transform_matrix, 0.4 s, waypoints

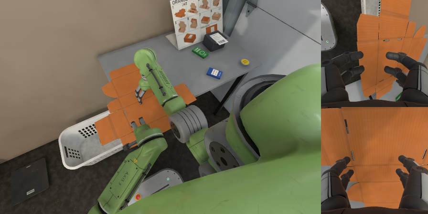R 529 -200 856, 0 0 -100, 0 100 0, 112, tips 18 -64 147, 18 64 147, -18 63 147, -18 -63 147. L 344 -69 872, 50 1 -87, 87 0 50, 46, tips 18 31 131, 18 -31 130, -18 -31 130, -18 31 130. Base. Camera 98 -35 1515, 44 -24 -86, -47 -88 0
right matrix: -1.000 0.002 -0.004 0.529 0.002 1.000 -0.003 -0.200 0.004 -0.003 -1.000 0.856; gripper: 0.112; thumb: 0.018 -0.064 0.147; index: 0.018 0.064 0.147; middle: -0.018 0.063 0.147; ring: -0.018 -0.063 0.147
left matrix: -0.002 0.868 0.496 0.344 1.000 -0.002 0.009 -0.069 0.009 0.496 -0.868 0.872; gripper: 0.046; thumb: 0.018 0.031 0.131; index: 0.018 -0.031 0.130; middle: -0.018 -0.031 0.130; ring: -0.018 0.031 0.130
base: 0.000 0.000 0.000

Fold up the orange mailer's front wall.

right matrix: -1.000 0.001 -0.001 0.527 0.001 1.000 -0.006 -0.197 0.001 -0.006 -1.000 0.858; gripper: 0.113; index: 0.018 0.065 0.147; middle: -0.018 0.064 0.147; ring: -0.018 -0.064 0.147
left matrix: -0.002 0.867 0.499 0.342 1.000 -0.001 0.007 -0.067 0.006 0.499 -0.867 0.873
base: -0.014 0.006 0.003
